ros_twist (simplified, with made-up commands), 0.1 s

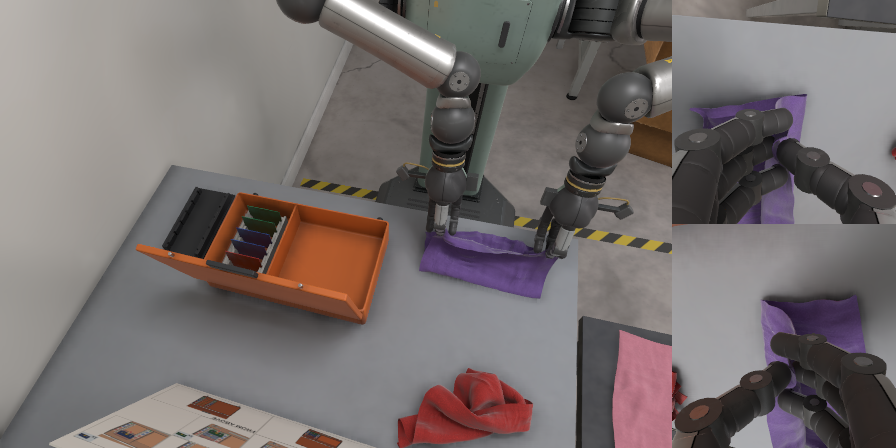R 508 16 98, 33 7 -94, -94 0 -33, 0, tips 0 -4 143, 23 1 144, 0 12 148, -23 1 144. L 510 228 96, 33 -5 -94, 94 0 33, 0, tips 0 4 142, 23 -4 144, 0 -11 147, -23 -3 144. Base. Camera 1040 26 896, -51 -23 -83, -29 95 -9

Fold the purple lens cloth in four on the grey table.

right_twist: {linear: {x: -0.024, y: 0.002, z: -0.019}, angular: {x: 0.00, y: 0.00, z: 0.00}}
right_gripper: {position: 0.000}
right_thumb: {thumb_x: 0.000, thumb_y: 0.000, thumb_z: 0.000}
right_index: {index_x: 0.000, index_y: 0.000, index_z: 0.000}
right_middle: {middle_x: 0.000, middle_y: 0.000, middle_z: 0.000}
right_ring: {ring_x: 0.000, ring_y: 0.000, ring_z: 0.000}
left_twist: {linear: {x: -0.027, y: 0.000, z: -0.021}, angular: {x: 0.00, y: 0.00, z: 0.00}}
left_gripper: {position: 0.000}
left_thumb: {thumb_x: 0.000, thumb_y: -0.011, thumb_z: -0.002}
left_index: {index_x: 0.000, index_y: 0.000, index_z: 0.000}
left_middle: {middle_x: 0.000, middle_y: 0.000, middle_z: 0.000}
left_ring: {ring_x: 0.000, ring_y: 0.000, ring_z: 0.000}
cmd_vel: {linear: {x: 0.000, y: 0.000}, angular: {z: 0.00}}
